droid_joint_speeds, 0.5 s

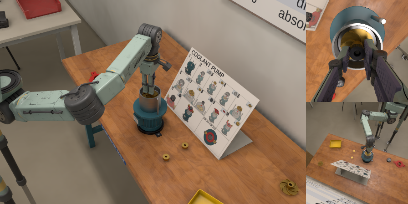R joints 52 110 -82 90 -70 98 87, 753 -40 975, 0 0 -100, -73 -69 0, 24. Torso joints 613. Base. Camera 390 -959 1809, 28 68 -68, 93 -38 0

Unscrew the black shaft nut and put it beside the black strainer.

[-0.03, -0.13, 0.13, 0.00, -0.13, 0.14, -2.20, 0.83, -0.002, 0.000, 0.000, 0.000]
